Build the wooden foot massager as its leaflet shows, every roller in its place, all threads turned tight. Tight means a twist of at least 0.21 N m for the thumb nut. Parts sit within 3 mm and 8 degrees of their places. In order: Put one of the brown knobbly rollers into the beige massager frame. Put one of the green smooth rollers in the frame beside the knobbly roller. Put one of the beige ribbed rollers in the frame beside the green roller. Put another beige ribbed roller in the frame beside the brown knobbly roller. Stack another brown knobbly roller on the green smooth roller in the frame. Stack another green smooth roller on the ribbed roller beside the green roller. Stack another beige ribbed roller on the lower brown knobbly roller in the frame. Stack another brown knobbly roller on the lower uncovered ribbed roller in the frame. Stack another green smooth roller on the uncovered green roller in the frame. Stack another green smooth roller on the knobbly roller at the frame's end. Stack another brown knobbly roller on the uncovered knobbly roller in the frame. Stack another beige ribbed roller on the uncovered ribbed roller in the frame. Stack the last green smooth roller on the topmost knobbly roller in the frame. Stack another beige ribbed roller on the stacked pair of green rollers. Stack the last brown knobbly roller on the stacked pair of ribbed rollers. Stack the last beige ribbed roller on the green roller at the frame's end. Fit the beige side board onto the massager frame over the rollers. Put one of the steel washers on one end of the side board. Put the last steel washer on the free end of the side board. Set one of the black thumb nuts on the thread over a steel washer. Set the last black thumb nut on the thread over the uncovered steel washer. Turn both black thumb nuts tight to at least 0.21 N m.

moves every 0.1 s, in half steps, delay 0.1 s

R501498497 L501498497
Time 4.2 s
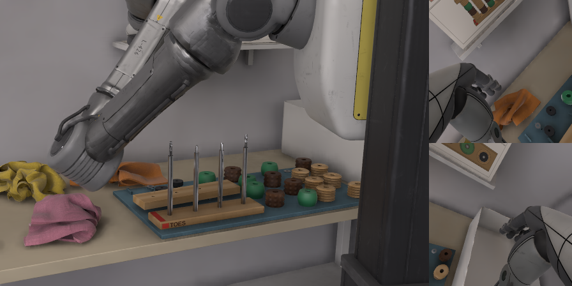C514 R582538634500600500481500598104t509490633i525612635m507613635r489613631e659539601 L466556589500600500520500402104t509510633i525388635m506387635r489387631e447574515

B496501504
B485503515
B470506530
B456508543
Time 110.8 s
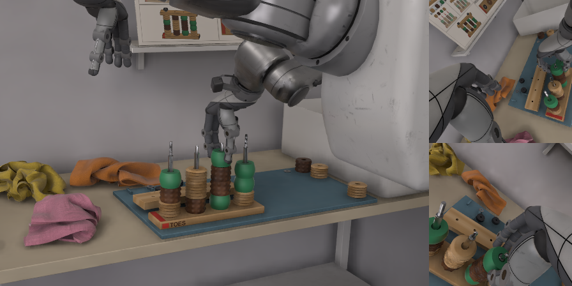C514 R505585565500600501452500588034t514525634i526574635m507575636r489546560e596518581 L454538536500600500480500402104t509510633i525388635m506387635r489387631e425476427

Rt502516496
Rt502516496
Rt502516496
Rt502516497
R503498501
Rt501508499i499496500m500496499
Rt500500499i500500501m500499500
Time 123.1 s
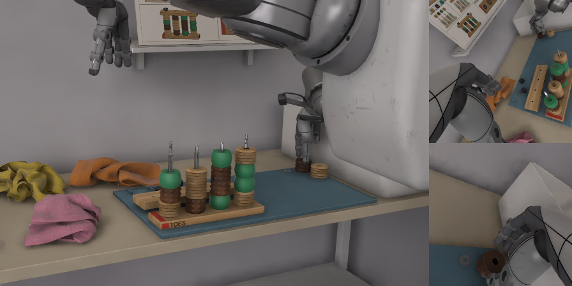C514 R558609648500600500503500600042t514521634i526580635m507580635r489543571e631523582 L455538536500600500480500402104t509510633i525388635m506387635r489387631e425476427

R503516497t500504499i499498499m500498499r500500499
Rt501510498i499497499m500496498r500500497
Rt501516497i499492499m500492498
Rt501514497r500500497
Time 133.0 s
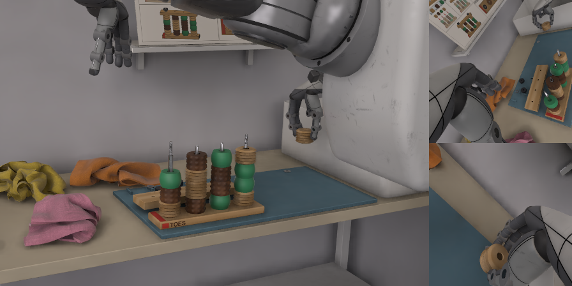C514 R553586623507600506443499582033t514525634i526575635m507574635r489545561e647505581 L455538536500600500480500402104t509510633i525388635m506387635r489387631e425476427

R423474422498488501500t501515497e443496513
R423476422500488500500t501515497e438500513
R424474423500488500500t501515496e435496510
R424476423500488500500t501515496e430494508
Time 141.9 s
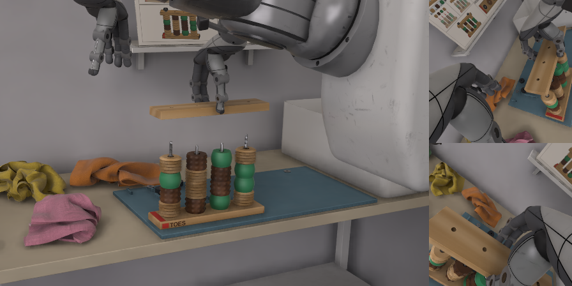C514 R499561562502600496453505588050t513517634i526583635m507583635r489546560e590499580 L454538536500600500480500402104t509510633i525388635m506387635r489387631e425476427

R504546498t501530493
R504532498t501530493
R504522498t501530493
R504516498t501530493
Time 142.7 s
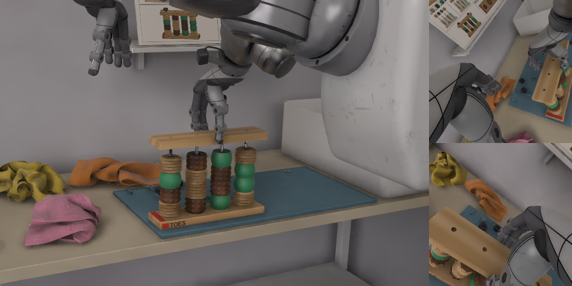C514 R499574562502600496453504588050t513517634i526583635m507583635r489546560e590508580 L454538536500600500480500402104t509510633i525388635m506387635r489387631e425476427

Rt501529493
Rt500529493
Rt500529493
R504494498t500530493
Rt500530493
Rt500529493
Rt500529493
Rt500529493
R502504499t500530493
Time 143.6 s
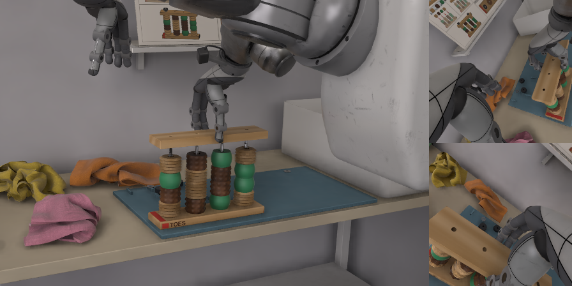C514 R499574562502600496453504588050t513517634i526583635m507583635r489546560e590508580 L454538536500600500480500402104t509510633i525388635m506387635r489387631e425476427

R502516499t500530493
R504522498t500529493e495510498
R504520500t500529493
R504514500t500529493
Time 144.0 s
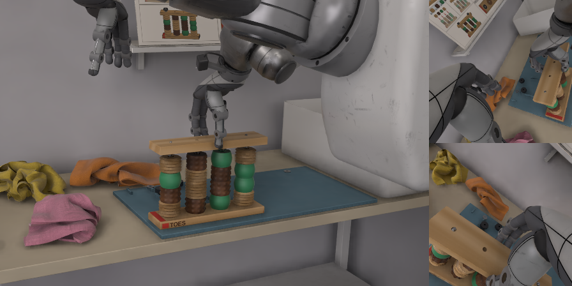C514 R499577562502600496453504588050t513517634i526583635m507583635r489546560e590509580 L454538536500600500480500402104t509510633i525388635m506387635r489387631e425476427

R502506499t500529493
R502502499t500529493
Rt500529493
R504498498t500529493
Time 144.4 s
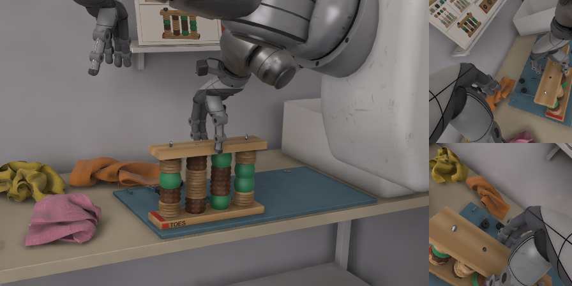C514 R498579562502600496453504588050t513517634i526583635m507583635r489546560e590511580 L454538536500600500480500402104t509510633i525388635m506387635r489387631e425476427

Rt500529493
Rt500529493
R504498498t499515498i499492499m500493499
R504500498t500500501i500499500m500499500
Rt500499500i500501500m500501500
hold
R504486498t500500499i500501500m500501500
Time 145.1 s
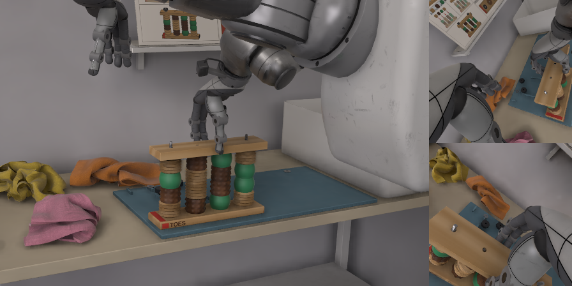C514 R499579562501600496453504588054t513514634i526585635m507585636r489546560e590511580 L454538536500600500480500402104t509510633i525388635m506387635r489387631e425476427

R502462499i500501500m500501500
R502444499t499496500i500505500m500505500r500500501
R502444499t499493500i500508500m500508500r500498505
R504460498t499495500i500506500m500506500r500499506
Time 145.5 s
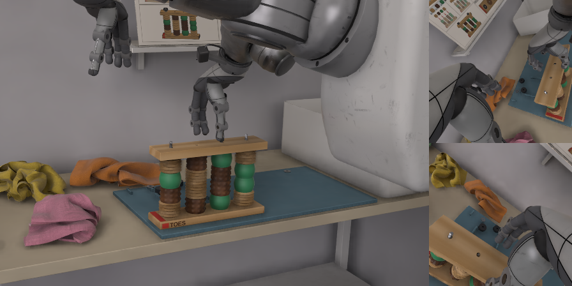C514 R499572562501600496453504588060t512512634i526588635m507589636r489546561e590507580 L454538536500600500480500402104t509510633i525388635m506387635r489387631e425476427

R504480498r500499506
Rr500499506
hold
Rr500499503
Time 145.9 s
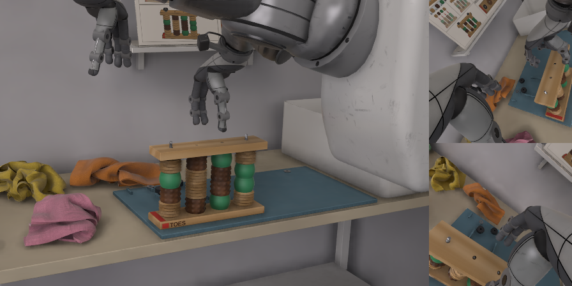C514 R499568562502600496453504588068t512509634i526593635m507593636r489544569e590504580 L454538536500600500480500402104t509510633i525388635m506387635r489387631e425476427

Ri499501500m500499500
Rt499496501i497506501m499487496
Rt498489501i494513501m498467480
Rt497485500i493515499m499461460
Rt498487499i494512498m501472458
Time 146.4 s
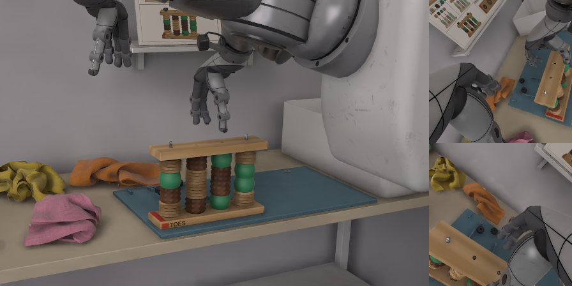C514 R499568562502600496453504588068t511503634i523601637m506575628r489543571e590504580 L454538536500600500480500402104t509510633i525388635m506387635r489387631e425476427

Rm501488472
hold
Rm500499493
Rt500499500m500500495
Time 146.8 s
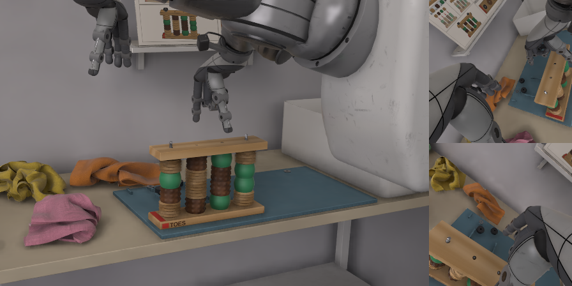C514 R499568562502600496453504588072t509491633i517612634m506547585r489543571e590504580 L454538536500600500480500402104t509510633i525388635m506387635r489387631e425476427

hold
hold
R516496522500502500500t500503501i499493501e514492507
R528496547501504502500t501507501i499489501e536492513
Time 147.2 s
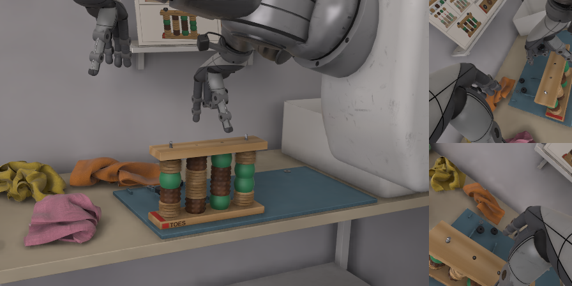C514 R499568562502600496453504588074t509490633i517612634m506547581r489543571e590504580 L454538536500600500480500402104t509510633i525388635m506387635r489387631e425476427

R539502562503508501500t502510501i500488501e545498514
R542512563503508501500t501510500i500490500e548508510
R542518565503508501500t501509500i500490497e548510510
R544522568503508501500t502509497i500490493
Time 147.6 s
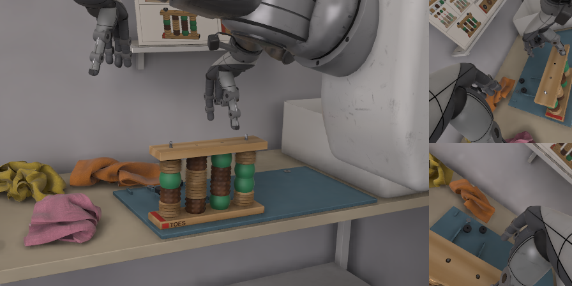C514 R505569573501600497457503590056t510501634i516598636m506547581r489543571e599503583 L455538536500600500480500402104t509510633i525388635m506387635r489387631e425476427

R544524568503510501500t502509494i500490490
R544522568503510501500t502509491i500491491
R544524568503510501500t503509491i501491495
R543528566503508501500t502510494i501491499e540516503
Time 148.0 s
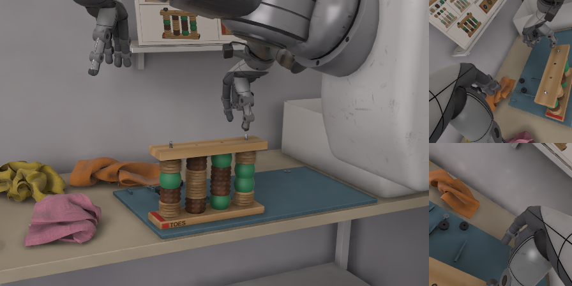C514 R513574588500600499463501593036t513513628i516583625m506547581r489543571e609506584 L454538536500600500480500402104t509510633i525388635m506387635r489387631e425476427

R542532565505508502500t502510497i501490500e538514501
R542536563505510502500i500495500
R542538563503510501500t501505500i501495500
R540538563503508501500t501504500
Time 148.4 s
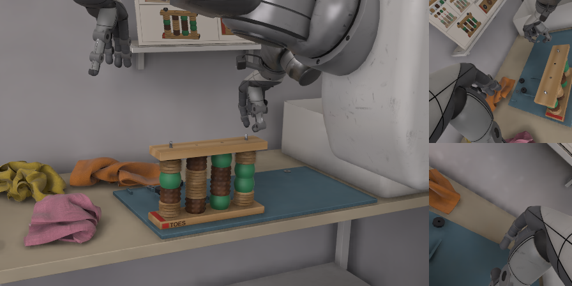C514 R522581602499600501469499595019t515525622i518573624m506547580r489543571e618509585 L454538536500600500480500402104t509510633i525388635m506387635r489387631e425476427

R539540562503508501500i500497500
R539540562503510501500t501505500e516522497
R541540561504510500500t500501500e516518497
R541540561505510502500t500505499i501493498m500500499r500500499
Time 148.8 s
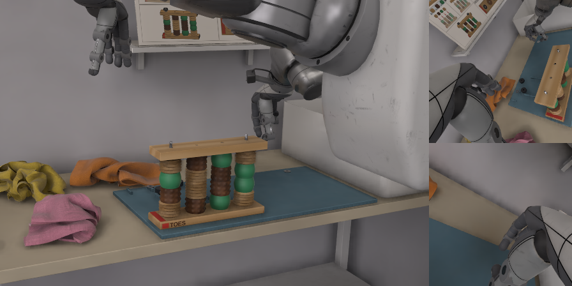C514 R530590615499600502475498597013t516529622i518570624m506547580r489543571e623514584 L454538536500600500480500402104t509510633i525388635m506387635r489387631e425476427

R539540562505510502500t500501500i500499500m500501500r500500501
R539538562503508501500t500503499i500497499r500501500
R538540560503508501500t500501500i500502500r500500501
R538540560504508500500i500501500e500524496
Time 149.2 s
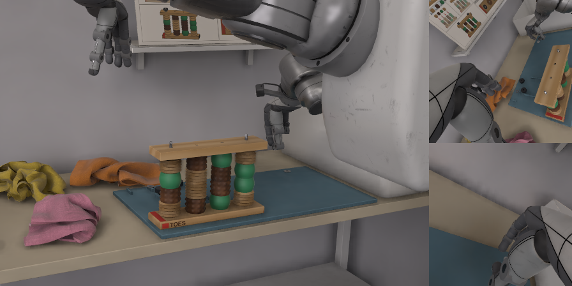C514 R537598628499600504482496598009t517532622i518568623m506547580r489543571e626519584 L455538536500600500480500402104t509510633i525388635m506387635r489387631e425476426

R537540556504508500500e496524495
R533538551503508501500e493526494
R528538540503508501500e491532493
R522534532503506501500e489530494
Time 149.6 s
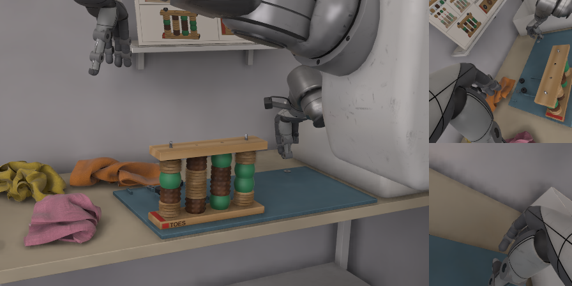C514 R545607641499600506487494599009t517533622i518569623m506547580r489543572e627524583 L455538536500600500480500402104t509510633i525388635m506387635r489387631e425476427

R511520517e490518498
R504506505
hold
hold
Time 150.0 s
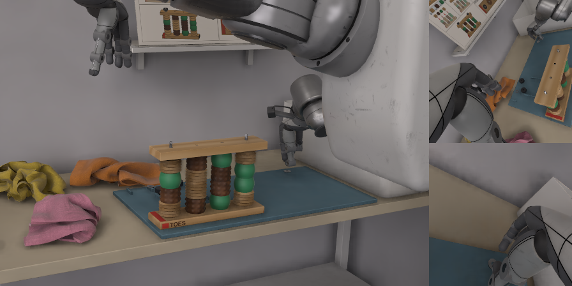C514 R547612645499600507490493599009t517533622i518569624m506547580r489543572e626527582 L455538536500600500480500402104t509510633i525388635m506387635r489387631e425477426

hold
hold
R502500499
R501500497
hold
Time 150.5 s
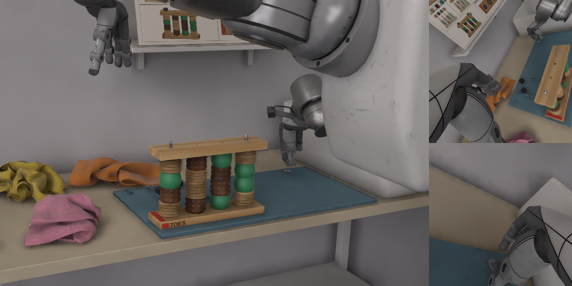C514 R547612645499600507490493599009t517533622i518569624m506547580r489543572e626527582 L455538536500600500480500402104t509510633i525388635m506387635r489387631e425476426

hold
R502498499
hold
R502508499
R503522497
R503530497
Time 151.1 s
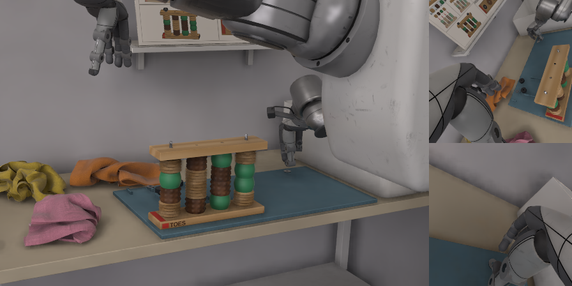C514 R547613645499600507490493599009t517533622i518569624m506547580r489543572e625528582 L455538536500600500480500402104t509510633i525388635m506387635r489387631e425476426

R504522498
R501512497
R502504499
hold
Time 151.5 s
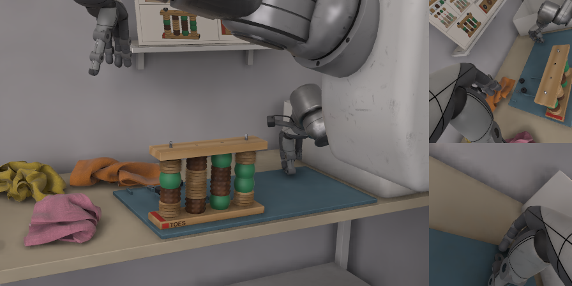C514 R547617645499600507490493599009t517533621i518569624m506547580r489543572e625531581 L455538536500600500480500402104t509510633i525388635m506387635r489387631e425476426

R502502499t500499501
hold
Rt500501501i500497500
Rt500503501i500495500
hold
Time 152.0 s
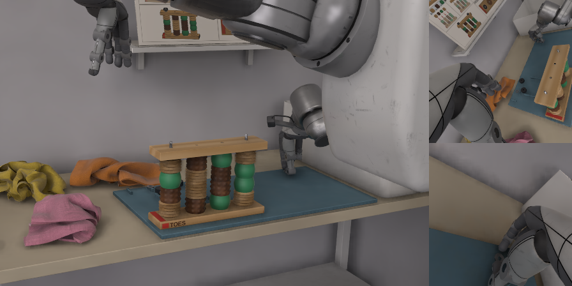C514 R547617645499600507490493599009t517533621i518568624m506547580r489543572e625531581 L455538536500600500480500402104t509510633i525388635m506387635r489387631e425476427

Rt501504501i501495500
Ri501495500
Rt501504500i501495500
Rt501505500i500495500
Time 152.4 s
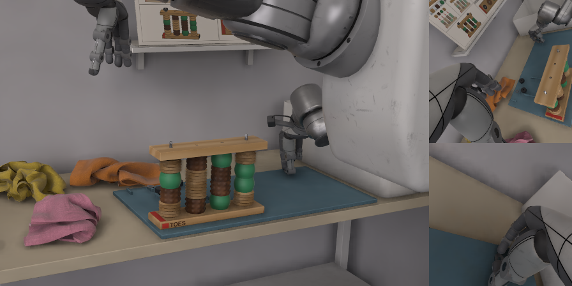C514 R547617645499600507490493599004t517535622i519563624m506547580r489543572e625531581 L455538536500600500480500402104t509510633i525388635m506387635r489387631e425476427

Rt500501500i500499500
Rt500503499i500498498m500500499r500500498
Rm500500497r500500497
R502500499i500497499m500500496r500500497
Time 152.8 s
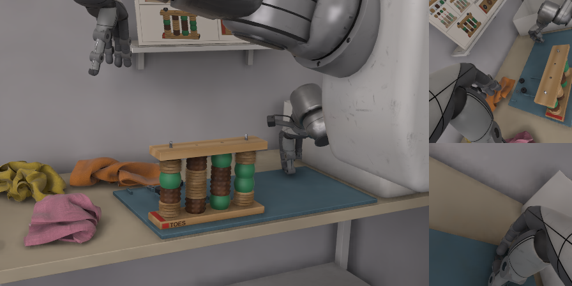C514 R547617645499600507490493599003t517535622i519561624m506547580r489543571e625531581 L455538536500600500480500402104t509510633i525388635m506387635r489387631e425476427

R502492499r500501497
R502484499
R502476499
R496466480e502480504
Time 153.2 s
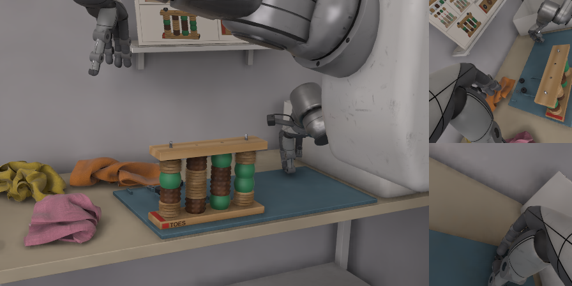C514 R547616645499600507490493599003t517535622i519561624m507547576r489544567e625530581 L454538536500600500480500402104t509510633i525388635m506387635r489387631e425476427

R484454452502498499500e505468507
R471444427502496499500
R465440413500496500500
R463438407498496501500
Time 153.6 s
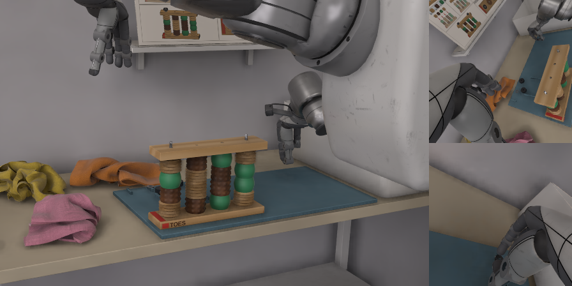C514 R544608637499600508489492599003t517535622i519561624m507547576r489544567e627525583 L455538536500600500480500402104t509510633i525388635m506387635r489387631e425476426

R462440405498494501500e487472505
R461442403497494499500e476474506
R461440403499496498500e472474505
R461440402499496498500e467476505
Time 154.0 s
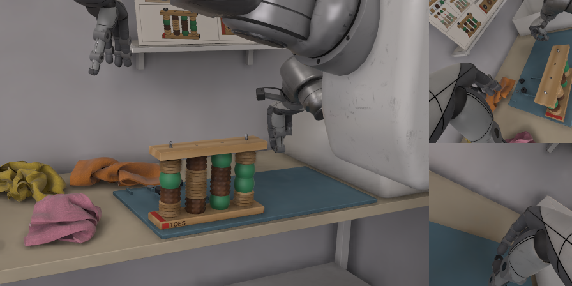C514 R536595618498600508485492599003t517535622i519561624m507547576r489544567e626519584 L455538536500600500480500402104t509510633i525388635m506387635r489387631e425476427

R459438404497494499500e460478504
R461440403497494499500e458478503
R461440403500494500500e451480501
R463444403e444478500
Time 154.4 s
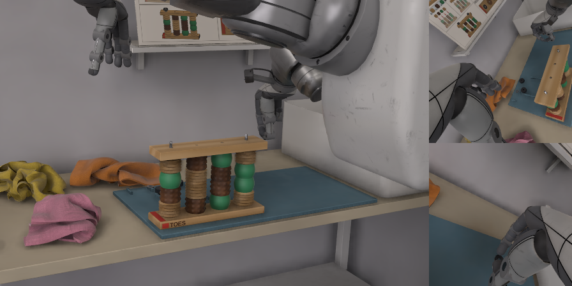C514 R528583598498600508482492598003t517535622i519561624m507547576r489544567e620514584 L454538536500600500480500402104t509510633i525388635m506387635r489387631e425476427

R461444402497496499500
R464456409497496499500
R470476424499496498500
R481492449
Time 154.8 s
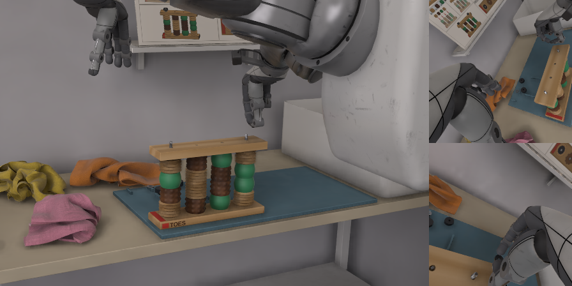C514 R520572579498600508479492597003t517535622i519561624m507547576r489544567e608511584 L454538536500600500480500402104t509510633i525388635m506387635r489387631e425476427

R494498476
hold
hold
hold
